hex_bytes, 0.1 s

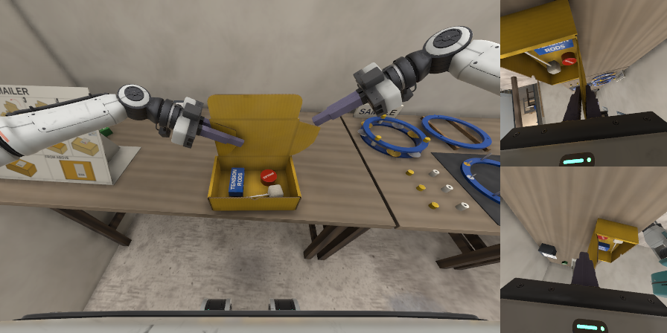R 193 271 411, -74 66 8, 0 12 -99, 0. L -32 312 375, 88 46 6, 0 -12 99, 11. Base. Head 0 49. Camera 1252, 0 75 66, 100 0 0

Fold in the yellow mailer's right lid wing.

810898836800800800FFE800800800800800800FFF800800800800800
